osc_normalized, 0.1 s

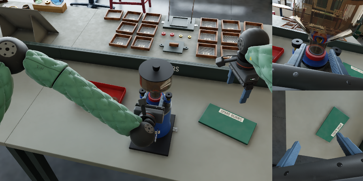R 814 -445 341, 0 0 -100, 88 47 -1, 90. L 779 -146 246, 99 7 -15, 7 -100 0, 56. Base. Camera 103 -318 1016, 65 24 -72, 31 -95 -4

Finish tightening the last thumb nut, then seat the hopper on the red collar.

[0.000, 0.000, 0.000, 0.000, 0.000, 0.000, -0.64, -0.085, -0.006, 0.011, 0.000, 0.000, 0.000, -0.02, 0.000, 0.000, 0.000]
